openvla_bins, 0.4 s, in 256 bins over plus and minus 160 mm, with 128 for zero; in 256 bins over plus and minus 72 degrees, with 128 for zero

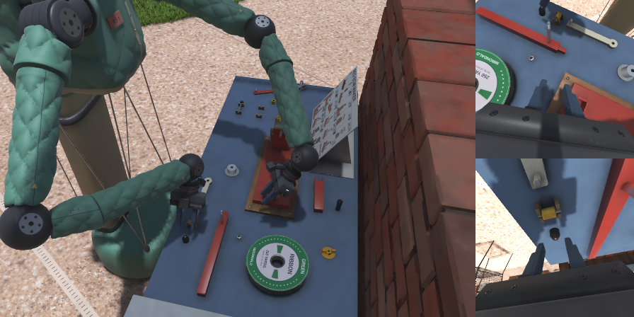R -176 227 1302, -11 96 26, 98 15 -16, 39. L 94 133 1324, -57 64 51, -4 -64 77, 31. Base. Camera 1131, 0 -72 -70

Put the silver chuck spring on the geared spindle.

128 128 128 128 128 128 89 98 190 114 132 103 124 73 128 128 128
